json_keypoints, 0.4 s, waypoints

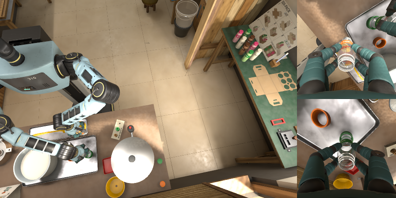R 476 118 131, 0 0 -100, -64 77 0, 18, tips 19 -17 130, 19 17 131, -19 17 131, -19 -18 131. L 338 125 195, 0 0 -100, 86 -51 0, 18, tips 19 17 131, 19 -18 131, -19 -18 131, -19 17 131. Base. Camera 593 510 1192, -35 7 -93, 19 98 0
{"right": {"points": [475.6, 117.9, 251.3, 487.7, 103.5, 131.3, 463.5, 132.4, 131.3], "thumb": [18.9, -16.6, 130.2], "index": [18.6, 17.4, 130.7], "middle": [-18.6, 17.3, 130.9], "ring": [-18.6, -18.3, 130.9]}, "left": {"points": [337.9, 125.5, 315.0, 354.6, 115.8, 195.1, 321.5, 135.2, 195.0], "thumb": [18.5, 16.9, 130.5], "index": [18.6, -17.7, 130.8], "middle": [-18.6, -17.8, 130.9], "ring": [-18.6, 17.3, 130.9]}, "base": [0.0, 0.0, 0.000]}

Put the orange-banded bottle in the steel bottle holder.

{"right": {"points": [476.4, 117.9, 214.7, 483.8, 109.1, 94.7, 469.3, 126.5, 94.7], "thumb": [18.3, -7.0, 127.0], "index": [19.6, -1.7, 123.4], "middle": [-17.6, -1.6, 123.5], "ring": [-17.6, 2.7, 121.9]}, "left": {"points": [337.8, 125.6, 315.1, 348.2, 119.5, 195.1, 327.7, 131.5, 195.1], "thumb": [18.6, 5.2, 126.2], "index": [19.6, 1.3, 122.8], "middle": [-18.1, 1.1, 122.7], "ring": [-17.6, -2.6, 122.0]}, "base": [0.0, 0.2, 0.000]}
